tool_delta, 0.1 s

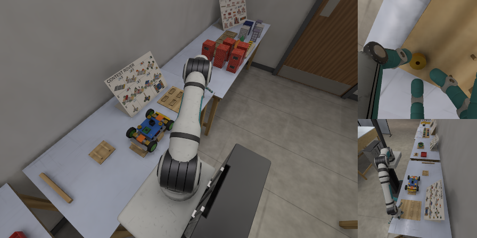R 139 837 814, 0 100 0, -59 0 80, 35, tips 0 -25 146, 113 -36 129, 15 21 147, -15 20 147, -112 -37 129. Base. Camera 1735, 0 81 59, 100 0 0

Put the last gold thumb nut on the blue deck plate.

R499501506t500501500i500500500m500499500r500500500l499499500 B500500500
